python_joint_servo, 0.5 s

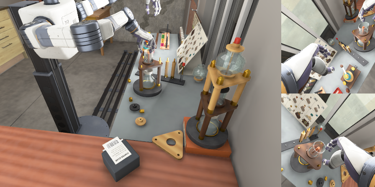R joints 101 26 -94 108 62 -73 74, 549 3 297, 4 2 -100, 97 26 4, 37, tips 15 21 124, 24 73 126, 7 73 126, -10 41 61, -22 39 56. L joints 106 69 -80 95 99 -79 1, 549 351 423, -2 0 -100, -88 47 2, 45, tips 15 -17 125, 24 -77 126, 6 -77 125, -10 -40 66, -21 -39 60. Torso joints 722. Base. Camera 648 -932 710, -11 78 -61, 99 14 0
right.servo_j([1.756, 0.456, -1.644, 1.893, 1.080, -1.276, 1.283])
right.gripper.move(0.037)
right.move_thumb(0.015, 0.021, 0.124)
right.move_index(0.024, 0.073, 0.126)
right.move_middle(0.007, 0.073, 0.126)
right.move_ring(-0.010, 0.041, 0.061)
right.move_little(-0.022, 0.039, 0.056)
left.servo_j([1.854, 1.200, -1.396, 1.657, 1.730, -1.372, 0.012])
left.gripper.move(0.045)
left.move_thumb(0.015, -0.017, 0.125)
left.move_index(0.024, -0.077, 0.126)
left.move_middle(0.006, -0.077, 0.125)
left.move_ring(-0.010, -0.040, 0.066)
left.move_little(-0.021, -0.039, 0.060)
torso.move(0.722)
base.move(0.000, 0.000, 0.000)

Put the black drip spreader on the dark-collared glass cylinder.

right.servo_j([1.648, 0.764, -1.758, 2.100, 0.911, -1.147, 1.259])
right.gripper.move(0.039)
right.move_thumb(0.015, 0.020, 0.124)
right.move_index(0.024, 0.074, 0.126)
right.move_middle(0.007, 0.074, 0.125)
right.move_ring(-0.010, 0.040, 0.065)
right.move_little(-0.022, 0.040, 0.058)
left.servo_j([1.856, 1.198, -1.395, 1.656, 1.730, -1.375, 0.013])
left.move_index(0.024, -0.077, 0.125)
torso.move(0.721)
